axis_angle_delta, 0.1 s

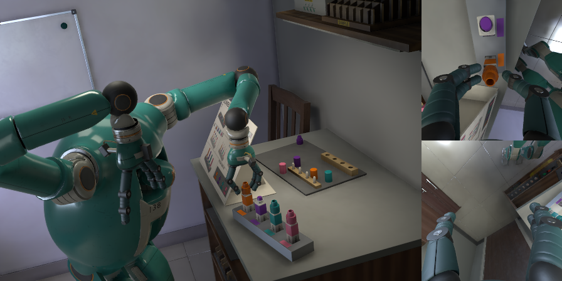R 307 -314 347, 0 0 -100, 0 100 0, 126, tips 0 -75 146, 12 74 147, -12 74 147. L 361 164 118, 0 0 -100, -71 -70 0, 36, tips 0 27 146, 12 -26 146, -12 -26 146. Base. Camera 861 -1082 832, -40 84 -37, 92 37 -14

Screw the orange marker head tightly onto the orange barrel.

right position: 0.0 0.0 -0.1
left position: 0.0 -0.1 -0.1; rotation: 0.00 0.00 1.00 28.0; thumb: 0.0 0.0 0.0; index: 0.0 0.0 0.0; middle: 0.0 0.0 0.0
base: 0.0 0.0 0.0
